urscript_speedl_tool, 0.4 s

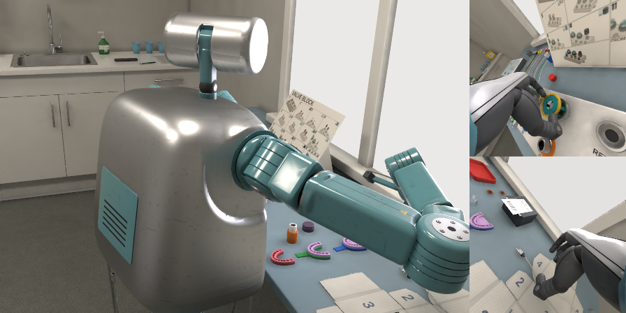R 434 552 967, 0 100 0, 81 0 58, 35, tips 15 12 111, 15 82 112, 6 44 74. L 17 627 1746, 0 100 0, -20 0 -98, 27, tips 17 -18 107, 16 -76 108, 6 -45 64. Base. Camera 716, 1 36 93, 100 -3 0

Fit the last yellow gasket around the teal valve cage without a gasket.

speedl(in_tool([0.000, 0.000, 0.000, 0.00, 0.00, 0.00]), a=5) # right
rq_move(163) # right
set_thumb([0.000, 0.000, 0.000]) # right
set_index([0.000, 0.000, 0.000]) # right
set_middle([0.000, 0.000, 0.000]) # right
speedl(in_tool([0.000, 0.000, 0.031, 0.00, 0.00, 0.00]), a=5) # left
rq_move(221) # left
set_thumb([0.000, 0.000, 0.000]) # left
set_index([0.000, 0.000, 0.000]) # left
set_middle([0.000, 0.000, 0.000]) # left
set_base([0.000, 0.000, 0.000])
